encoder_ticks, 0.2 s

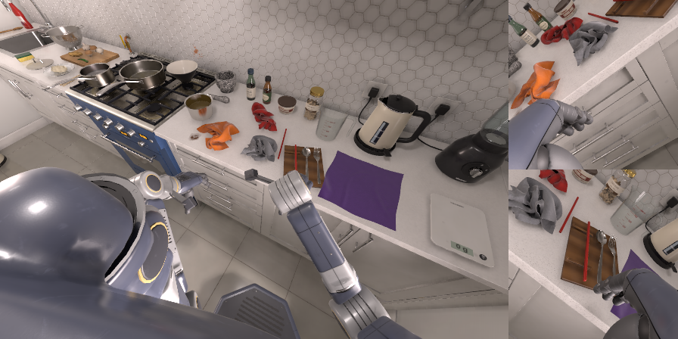R joints -26 28 -30 98 -17 -101 50, 422 72 556, 0 0 -100, 100 0 0, 96, tips 15 -12 123, 21 106 124, 4 106 125, -13 107 122, -28 104 102. L joints 25 -10 26 125 31 -90 -42, 311 353 510, 0 0 -100, -100 0 0, 96, tips 15 12 123, 21 -106 124, 4 -106 125, -13 -107 122, -28 -104 102. Torso joints 718. Base. Head 26 52. Camera 100 34 1095, 55 27 -79, 44 -90 0
1747,2371,1706,3163,1860,902,2614,96,15,-12,123,21,106,124,4,106,125,-13,107,122,-28,104,102,2331,1938,2342,3468,2405,1029,1569,96,15,12,123,21,-106,124,4,-106,125,-13,-107,122,-28,-104,102,718,0,0,2048,2344,2644

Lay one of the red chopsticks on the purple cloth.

1747,2367,1708,3163,1858,905,2613,96,15,-12,123,21,106,124,4,106,125,-13,107,122,-28,104,102,2331,1936,2341,3465,2406,1034,1567,96,15,12,123,21,-106,124,4,-106,125,-13,-107,122,-28,-104,102,726,0,0,2048,2344,2645
